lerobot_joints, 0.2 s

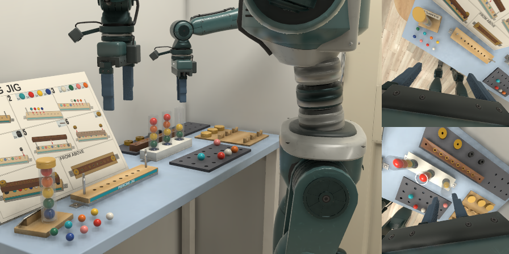R joints 44 78 -58 106 78 -79 4, 383 -414 164, 0 0 -100, 39 -92 -1, 32. L joints 107 35 -115 114 -83 71 -105, 399 122 250, 0 0 -100, 0 -100 0, 110. Torso joints 508. Base. Camera 48 1101 431, 19 -95 -23, -98 -20 0
{"right_j1.pos": 43.6, "right_j2.pos": 78.3, "right_j3.pos": -58.2, "right_j4.pos": 106.3, "right_j5.pos": 78.2, "right_j6.pos": -79.3, "right_j7.pos": 3.7, "right_grip.pos": 29, "left_j1.pos": 107.2, "left_j2.pos": 34.9, "left_j3.pos": -114.8, "left_j4.pos": 114.1, "left_j5.pos": -82.7, "left_j6.pos": 71.1, "left_j7.pos": -105.0, "left_grip.pos": 100, "t1.pos": 507.6, "forward.pos": 0.0, "left.pos": 0.0, "turn_left.pos": 0.0}

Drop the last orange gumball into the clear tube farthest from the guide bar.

{"right_j1.pos": 40.0, "right_j2.pos": 85.0, "right_j3.pos": -59.1, "right_j4.pos": 116.0, "right_j5.pos": 78.3, "right_j6.pos": -74.9, "right_j7.pos": 8.4, "right_grip.pos": 32, "left_j1.pos": 107.2, "left_j2.pos": 34.9, "left_j3.pos": -114.8, "left_j4.pos": 114.1, "left_j5.pos": -82.7, "left_j6.pos": 71.1, "left_j7.pos": -105.0, "left_grip.pos": 100, "t1.pos": 507.5, "forward.pos": -0.2, "left.pos": -0.1, "turn_left.pos": 0.0}
